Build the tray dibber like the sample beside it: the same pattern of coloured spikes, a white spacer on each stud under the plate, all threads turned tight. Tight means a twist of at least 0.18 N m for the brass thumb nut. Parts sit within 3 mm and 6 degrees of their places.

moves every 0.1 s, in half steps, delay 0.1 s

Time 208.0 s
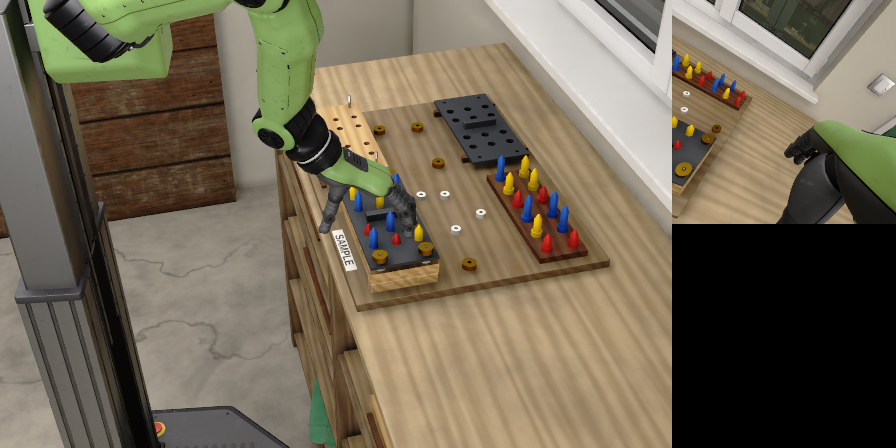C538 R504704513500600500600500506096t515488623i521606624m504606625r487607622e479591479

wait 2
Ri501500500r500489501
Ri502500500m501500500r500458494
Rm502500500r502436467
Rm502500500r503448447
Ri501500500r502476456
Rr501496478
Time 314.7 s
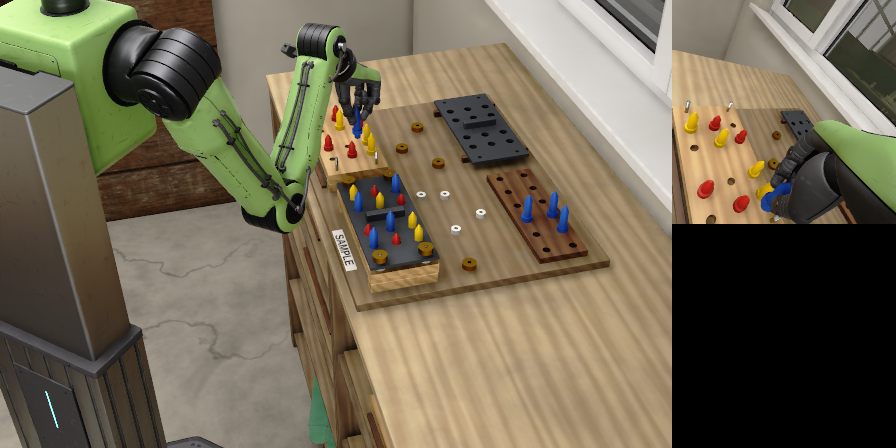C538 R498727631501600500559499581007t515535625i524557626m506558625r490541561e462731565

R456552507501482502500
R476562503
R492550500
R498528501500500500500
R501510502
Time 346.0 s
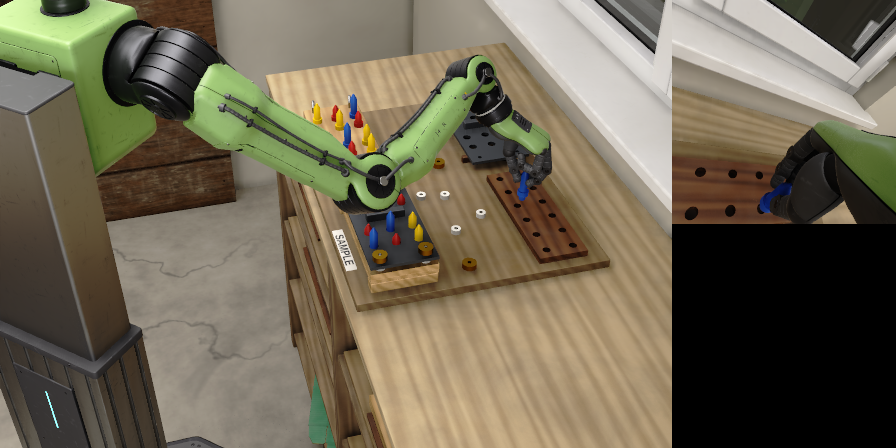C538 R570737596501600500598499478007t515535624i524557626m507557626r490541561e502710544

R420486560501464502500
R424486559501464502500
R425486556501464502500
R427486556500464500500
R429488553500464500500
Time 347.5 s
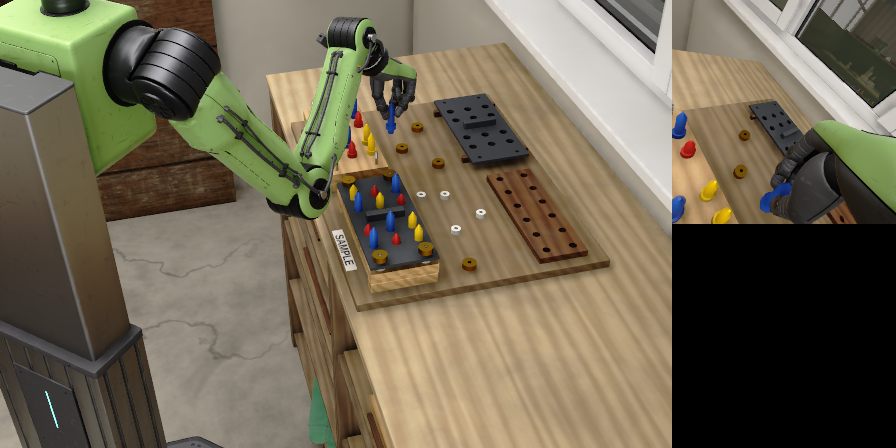C538 R515726636500600500572500569007t515535624i524557626m507557626r490541561e474724569

R430488551500464500500
R428486551501464502500
R428486551501464502500
R428488551500464500500
R428494551500464500500
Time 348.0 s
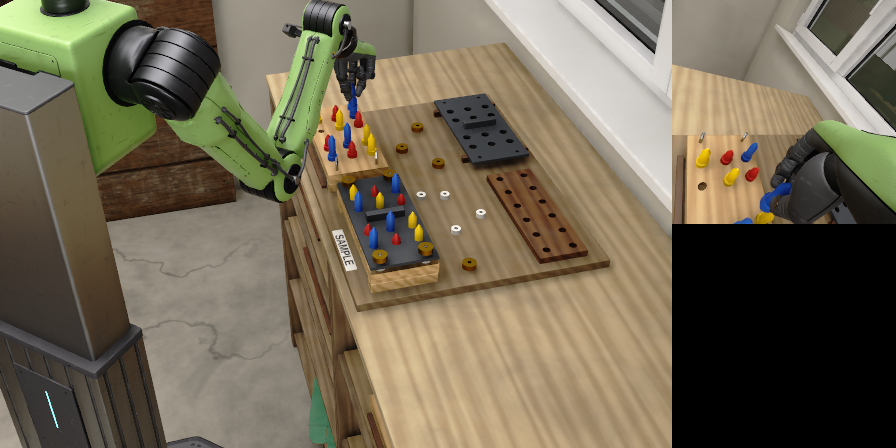C538 R495722651500600500542500591007t515535624i524557626m507557626r490541561e461723581

R432508550500466500500
R450542536500478500500
R472574519501490502500
R489578505
R498558499
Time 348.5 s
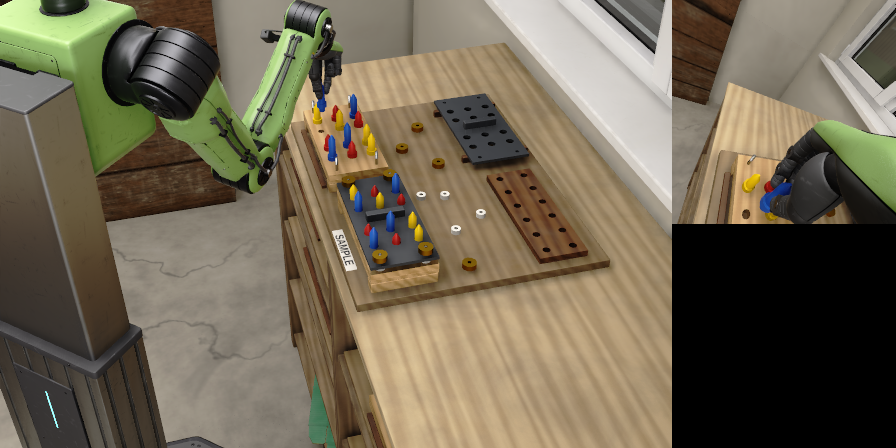C538 R484734659500600500526500597007t515535624i524557626m507557626r490541561e451725582

R499532498t499504499r500501499
hold
R500500500500500500500
R500500500
hold
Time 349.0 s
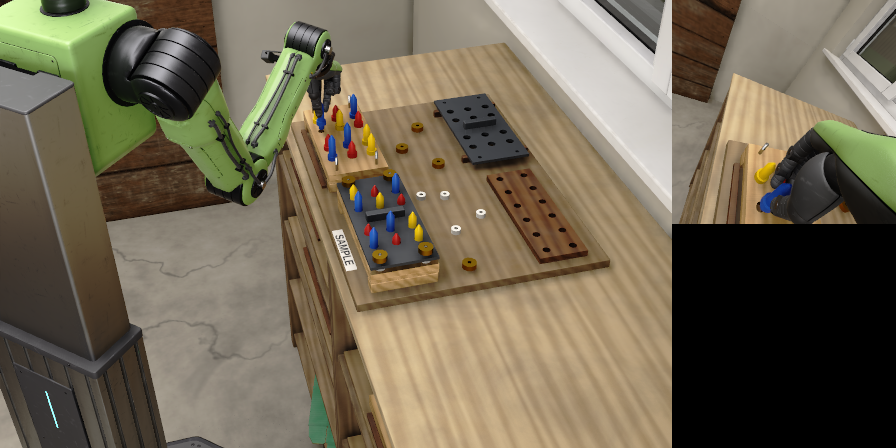C538 R484739659500600500526500597007t514535624i524556626m507557626r490541560e450726580

R499508502
R499518504
R499522502
R500520500t501505499
R500512500
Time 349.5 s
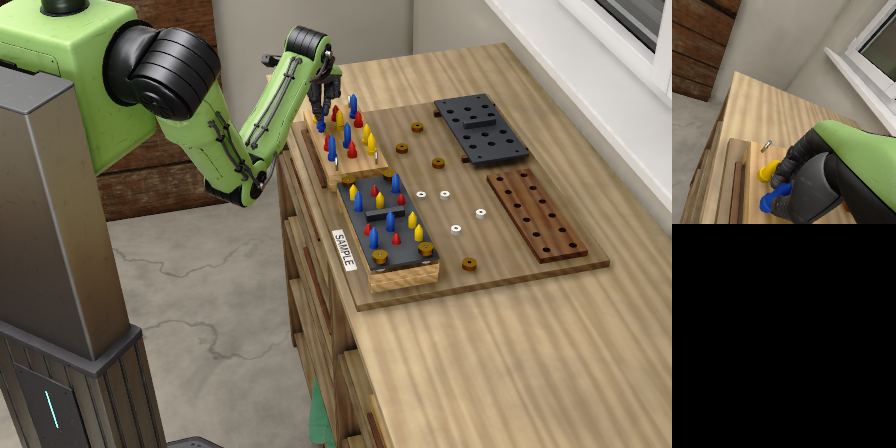C538 R484742659500600500526500597007t514535624i524556626m507557626r490541560e449727579

hold
hold
Rt501503499i500499499m500499499
Rt499500500i499500500m500500501
R500502500t500498500i500502500m500502500
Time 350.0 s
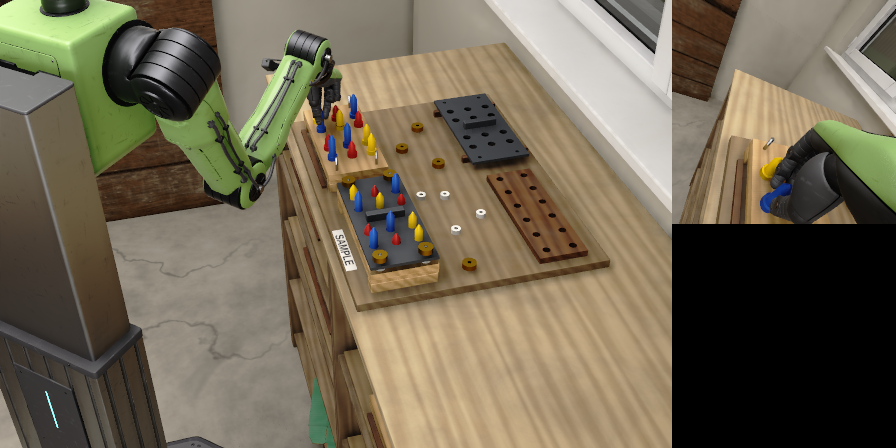C538 R484743659500600500526500597008t514534625i524556625m507557626r490541560e449727578

Rt500497500i500503500m500503500
Rt500496500i500504500m500504500
Rt500494500i500508500m500508500r500500501
Rt501496500m500506500r500499503
Rt501498500r500499504
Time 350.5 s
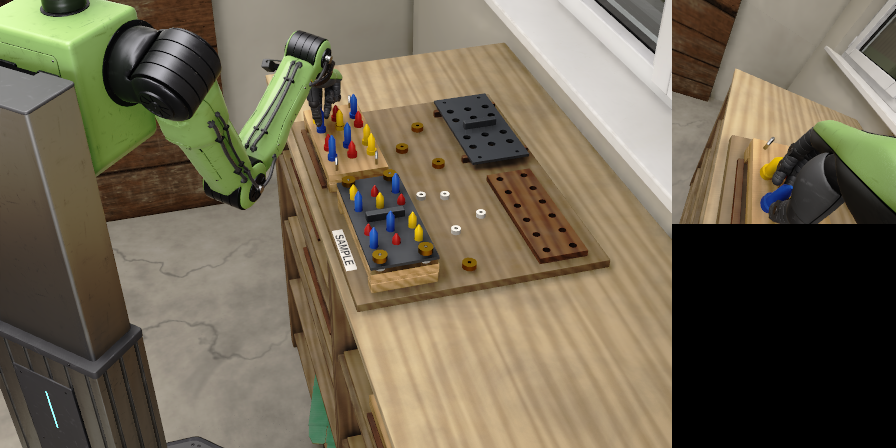C538 R484743659500600500526500597022t514528625i524564625m507565626r490541561e449727578

Rt501500500r500499504
hold
R500488500
R500468500r500500501
R506448498500502500500
